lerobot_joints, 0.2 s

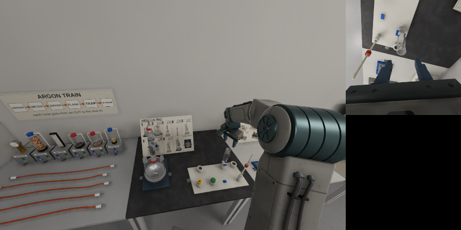R joints 1 21 4 101 -16 50 56, 587 -21 256, 18 -18 -97, 69 72 0, 49. Torso joints 517. Base. Camera 10 174 763, 82 23 -53, 27 -96 0
{"j1.pos": 1.1, "j2.pos": 20.7, "j3.pos": 4.0, "j4.pos": 100.7, "j5.pos": -15.8, "j6.pos": 49.8, "j7.pos": 55.5, "grip.pos": 45, "t1.pos": 517.3, "forward.pos": 0.0, "left.pos": 0.0, "turn_left.pos": 0.0}

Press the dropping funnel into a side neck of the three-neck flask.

{"j1.pos": 1.2, "j2.pos": 23.8, "j3.pos": 2.9, "j4.pos": 103.5, "j5.pos": -16.8, "j6.pos": 43.7, "j7.pos": 56.7, "grip.pos": 45, "t1.pos": 517.3, "forward.pos": 0.0, "left.pos": 0.0, "turn_left.pos": 0.0}
